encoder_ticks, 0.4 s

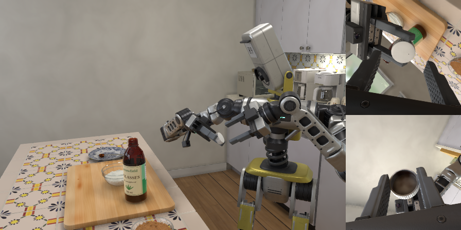R joints 24 63 -9 131 -80 41 125, 419 -139 249, 50 84 -19, -74 31 -60, 38. L joints 69 12 -40 104 -97 79 38, 416 -91 279, 8 -85 -53, 67 43 -60, 62. Torso joints 421. Camera 1367 199 568, -86 -46 -22, -47 88 -2
2316,2765,1941,3537,1137,2513,3472,38,2829,2187,1596,3228,940,2952,2481,62,421

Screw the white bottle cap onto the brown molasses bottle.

2316,2765,1941,3537,1137,2513,3472,28,2814,2150,1555,3208,894,2915,2479,62,421
